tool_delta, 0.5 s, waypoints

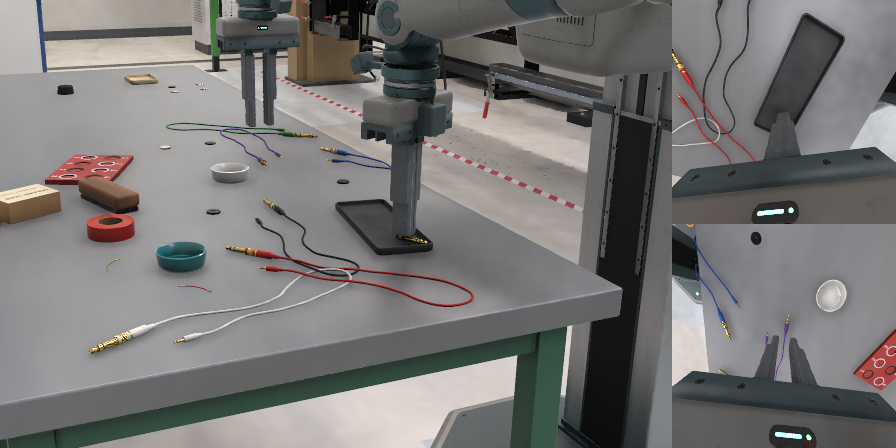R -125 313 1500, 0 100 0, -92 0 -39, 20. L 90 362 1088, -1 100 0, 64 1 77, 0. Base. Camera 387, 0 32 95, 100 -1 0

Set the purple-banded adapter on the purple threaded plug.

R500500500500500500500 L497502489500500500514 B500500500
